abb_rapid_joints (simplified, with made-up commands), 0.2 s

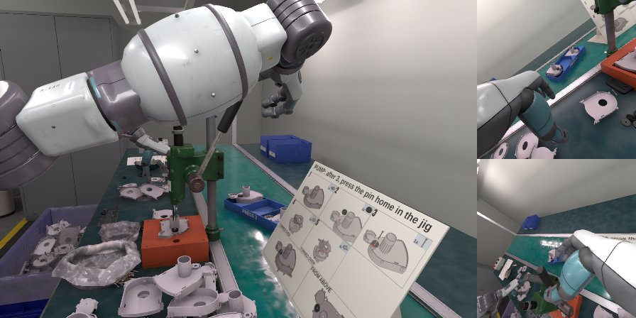R joints 133 29 -61 33 119 -93 28, 945 -225 1202, -45 79 -42, 88 31 -36, 84, tips 21 6 153, 30 111 155, 5 111 155. L joints 123 67 -85 118 61 -61 49, 749 271 887, 7 -4 -100, -98 15 -8, 56, tips 21 -7 153, 21 -113 155, 9 -55 93. Torso joints 284. Base. Camera 724 -904 1231, 26 94 -23, 96 -27 1
T_ROB_R: MoveAbsJ [133.3,29.1,-60.6,33.0,119.4,-92.9,27.7], v10, fine, tool0;
T_ROB_R: g_MoveTo 84.4;
T_ROB_R: Set_thumb [21.4,5.8,153.3];
T_ROB_R: Set_index [30.0,110.6,154.6];
T_ROB_R: Set_middle [5.3,110.6,154.5];
T_ROB_L: MoveAbsJ [122.9,67.2,-85.2,118.2,60.8,-61.3,49.5], v10, fine, tool0;
T_ROB_L: g_MoveTo 56.2;
T_ROB_L: Set_thumb [21.2,-7.0,153.2];
T_ROB_L: Set_index [21.5,-112.6,154.9];
T_ROB_L: Set_middle [8.5,-54.6,93.3];
Set_torso [283.7];
Set_base [0.0,0.0,0.0];

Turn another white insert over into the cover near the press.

T_ROB_R: MoveAbsJ [133.2,29.1,-60.6,33.0,119.4,-92.9,27.6], v10, fine, tool0;
T_ROB_R: g_MoveTo 84.8;
T_ROB_R: Set_thumb [21.5,5.8,153.3];
T_ROB_R: Set_index [30.0,110.4,154.6];
T_ROB_R: Set_middle [5.4,110.9,154.5];
T_ROB_L: MoveAbsJ [122.9,71.9,-85.3,115.3,65.6,-58.4,41.0], v300, fine, tool0;
T_ROB_L: g_MoveTo 42.1;
T_ROB_L: Set_thumb [22.4,-17.6,144.2];
T_ROB_L: Set_index [21.1,-102.8,152.3];
T_ROB_L: Set_middle [8.6,-54.2,93.6];
Set_base [0.0,-0.1,0.0];
